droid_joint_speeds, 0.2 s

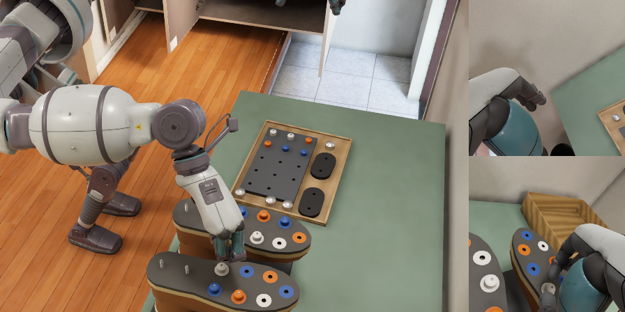R joints -5 101 48 92 66 -76 62, 730 -709 201, 2 0 -100, 65 -76 1, 9, tips 24 37 133, 26 79 135, 9 53 88. L joints 142 27 -75 100 71 -97 70, 760 -25 346, 0 0 -100, -100 0 0, 119, tips 22 14 152, 30 -130 154, 6 -130 154. Torso joints 272. Base. Camera 922 -1331 1052, -19 70 -69, 97 26 0

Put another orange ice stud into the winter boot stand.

[0.06, 0.09, -0.04, 0.45, -0.02, -0.22, 0.46, 0.93, 0.000, 0.000, 0.000, 0.000, 0.000, 0.000, -0.003, 0.002, 0.006, 0.00, -0.01, 0.00, 0.00, 0.00, 0.00, 0.00, 0.00, 0.000, 0.000, 0.000, 0.000, 0.000, 0.000, 0.000, 0.000, 0.000, 0.000, 0.000, 0.000, 0.00]
